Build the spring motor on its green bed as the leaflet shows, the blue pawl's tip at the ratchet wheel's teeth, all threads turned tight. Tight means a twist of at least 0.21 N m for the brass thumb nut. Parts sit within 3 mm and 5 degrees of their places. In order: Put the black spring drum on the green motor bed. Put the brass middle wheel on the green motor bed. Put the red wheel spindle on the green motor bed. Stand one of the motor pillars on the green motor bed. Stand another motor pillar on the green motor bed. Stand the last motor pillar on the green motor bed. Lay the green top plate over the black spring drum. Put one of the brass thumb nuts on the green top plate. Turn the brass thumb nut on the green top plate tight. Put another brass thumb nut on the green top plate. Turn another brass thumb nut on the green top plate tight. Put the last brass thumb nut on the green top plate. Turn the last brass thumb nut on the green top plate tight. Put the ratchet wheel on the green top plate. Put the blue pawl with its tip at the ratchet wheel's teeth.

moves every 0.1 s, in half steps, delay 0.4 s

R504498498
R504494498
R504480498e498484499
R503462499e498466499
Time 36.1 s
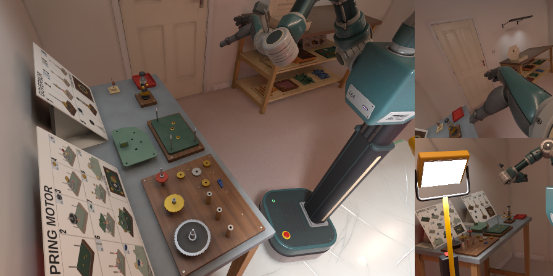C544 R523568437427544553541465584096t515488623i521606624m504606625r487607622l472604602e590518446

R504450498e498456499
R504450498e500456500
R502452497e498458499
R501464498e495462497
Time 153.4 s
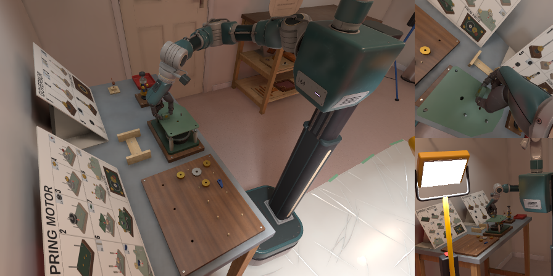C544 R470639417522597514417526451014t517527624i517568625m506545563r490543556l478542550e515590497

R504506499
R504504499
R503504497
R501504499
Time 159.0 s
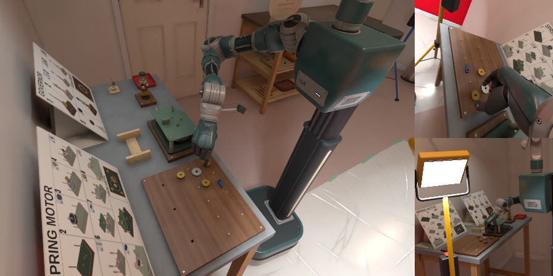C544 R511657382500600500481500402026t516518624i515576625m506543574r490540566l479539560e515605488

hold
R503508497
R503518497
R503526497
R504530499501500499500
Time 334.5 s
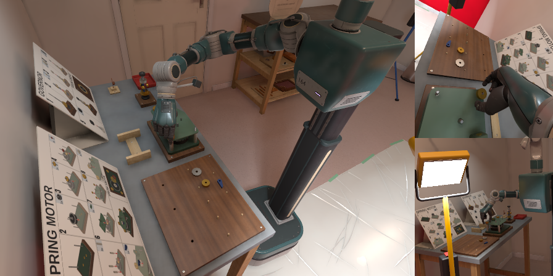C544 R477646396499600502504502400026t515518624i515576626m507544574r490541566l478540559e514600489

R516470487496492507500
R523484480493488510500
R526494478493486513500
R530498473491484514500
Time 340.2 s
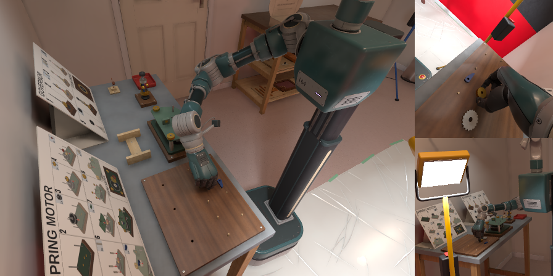C544 R510666360500600500556500417012t516527624i516565626m507544565r490541558l479540553e511615457

R503474503r500502499l500501499
R500460511500496500500
R497452523500492500500
R493438535500490500500
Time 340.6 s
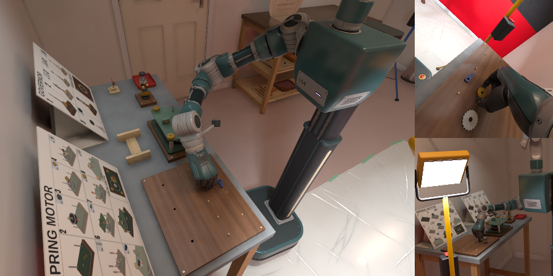C544 R510665360500600500556500417012t515527624i516565626m507545563r490542556l478541551e511615457

R490426547500488500500
R488422556500486500500e486456542
R487424564501484499500
R487440566501486499500
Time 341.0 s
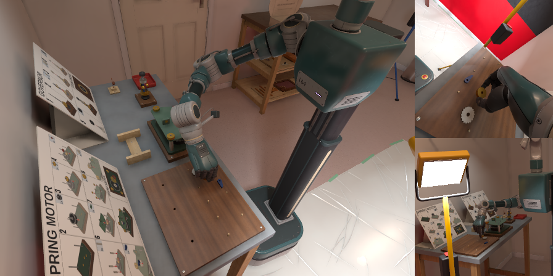C544 R509657364500600500559500420012t515527624i516565626m507545563r490543555l478542551e509612460

R487462564501486499500
R488482562501486499500
R487494564500486500500
R484500575500480500500
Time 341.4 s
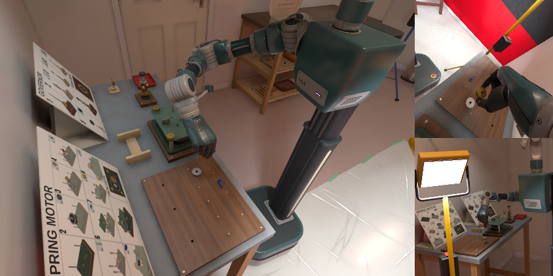C544 R507643374500600500566500425012t515527624i516565626m507545563r490543555l478542550e507604468

R482500585501474499500
R483500579501472499500
R487502566501474501500
R493506541501482501500
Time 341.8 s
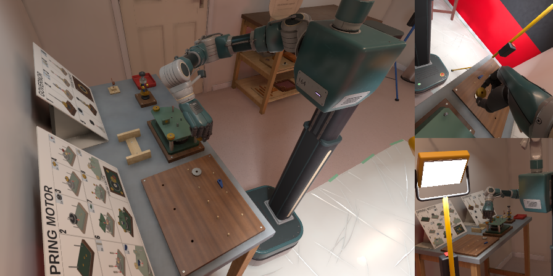C544 R504637388500600499574499432012t515527624i516565626m507545563r490543555l478542550e508600478

R498508521
R500508508501496499500
R501506504
hold
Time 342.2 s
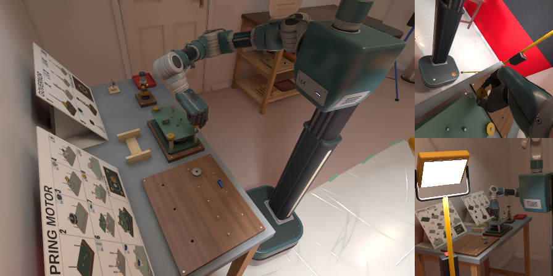C544 R500638405500600499585500447012t515527624i516565626m507545563r490543555l478542550e511598486

R503500500501500501500
R501498499
R501498499
hold
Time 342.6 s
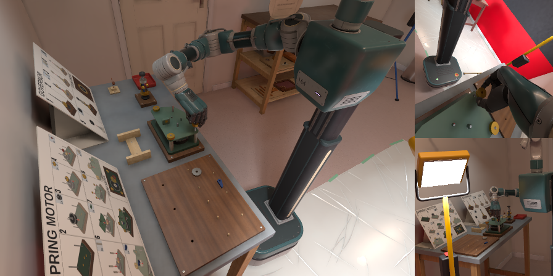C544 R499640408501600500587499451012t515527624i516565626m507545563r490543555l478542550e512598488

hold
R503500500
R503506500
R503510500
R504510499
R503508497
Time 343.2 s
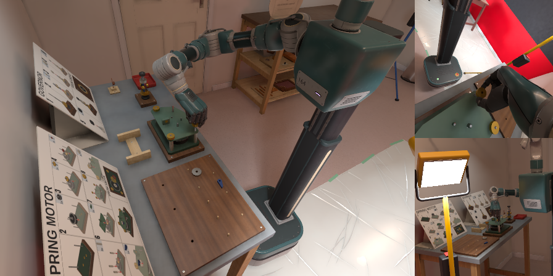C544 R499640408500600500587500451012t515527624i516565626m507545563r490543555l478542550e512598488

R503508497e499496501
R503510500
R503508500
R503510500t502512497
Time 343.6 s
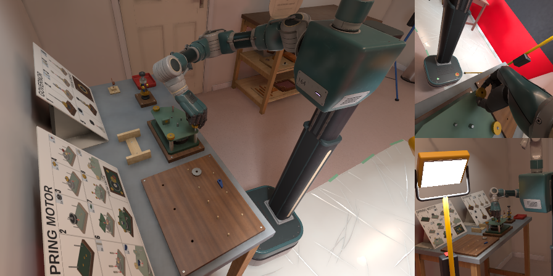C544 R499642408500600500587500451012t515527624i516565626m507545563r490543555l478542550e512599488

R503510497
R503510497
R503508500
R503498500
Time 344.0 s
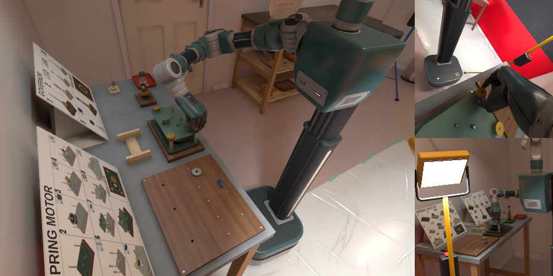C544 R499644408500600500587500451012t515527624i516565626m507545563r490543555l478542550e512598488

hold
hold
hold
hold
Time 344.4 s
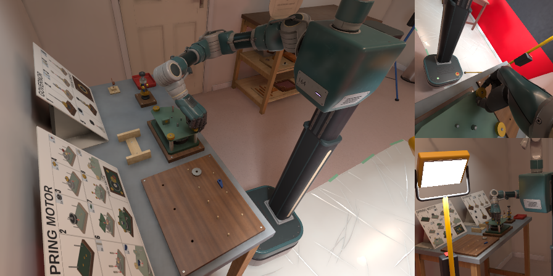C544 R499645408500600500587500451012t516527624i516565626m507545563r490543555l478542550e512599488

hold
R503500500500506500500
R503500500500538500500
R501500499500574500500
R501500501499592501500
R501500501500596503500
R500500500501596501500
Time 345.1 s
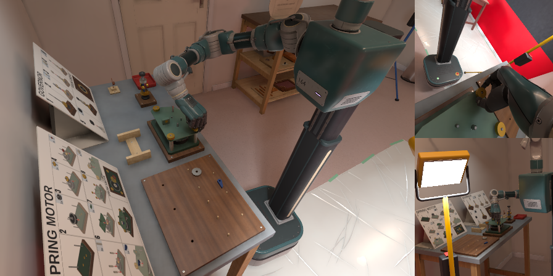C544 R499645408500600500587500450012t516527624i516565626m507545563r490543555l478542550e513599488

R500500500500596500500
R501500501499594501500
R503500500499592501500e534506529
R503502500500592500500e530530513
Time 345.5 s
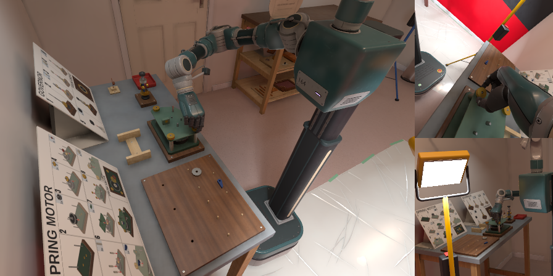C544 R499645408500600500551500414012t515528624i516565626m507545563r490543555l478542550e521597501

R503502500501592501500
R503500500501594501500
R503500500501594501500
R503498500500566503500
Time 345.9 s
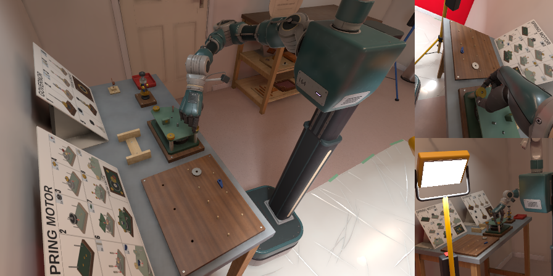C544 R499645408501600500477500403012t516528624i516565626m507545563r490543555l478542550e528595509

R501498499501528501500
R501500499
hold
hold
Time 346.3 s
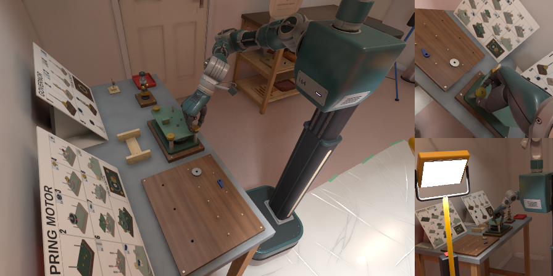C544 R499645409501600500421501438012t516528624i516565626m507545563r490543555l478542550e530604506

hold
hold
R501502499
hold
hold
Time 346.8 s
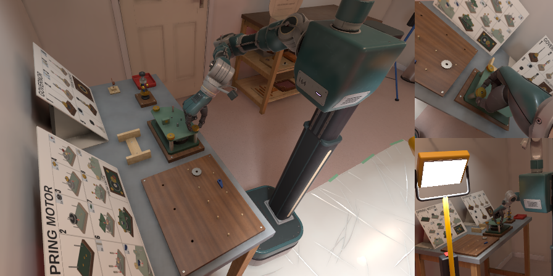C544 R498645409501600500415501448012t516527624i516565626m507545563r490543555l478542550e529607503

Rt501514496i502486496
Rt500503499i500497499m500500502r500500501l500500501
Rt500495500i500505500r500499502l500499502
Rt497496500i503505500m500500503r500499503
Rt491499500i509502500m500500503l501499502
Rt486504500i514497500r500500502
Rt485507500i514493500l501500502
Rt492508500i508492500m500500501r500500501
Rt501511500i499489499m500500501r500500501
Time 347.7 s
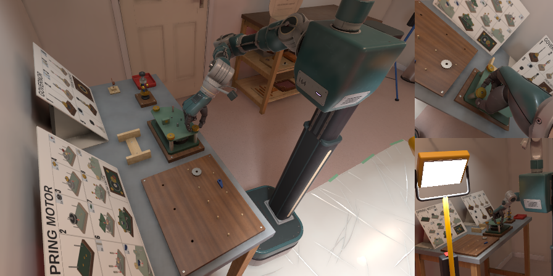C544 R498646409501600500414501448017t515524624i516568626m507545565r490543557l478541552e529607503

Rt509513499i493486497m500500502
Rt511513498i492486496
Rt512508499i493489496r500500501l500500501
Ri493490496
